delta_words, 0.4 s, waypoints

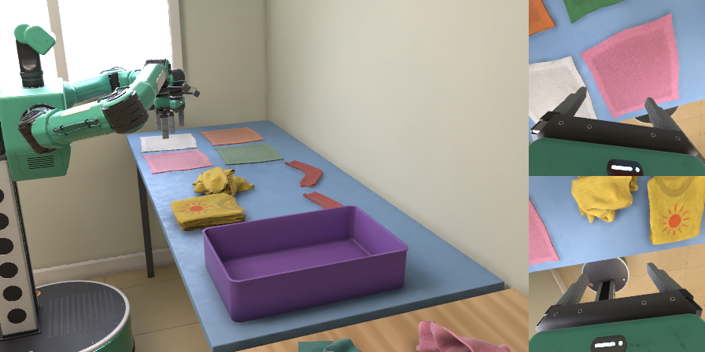R -355 494 1828, 0 100 0, 33 0 -94, 110. L -381 604 2292, -1 100 0, -18 0 -98, 110. Base. Camera 740, -1 34 94, 100 2 0

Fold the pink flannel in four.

R right 0 L right 23 down 28 away 37 cw 26 B500500500
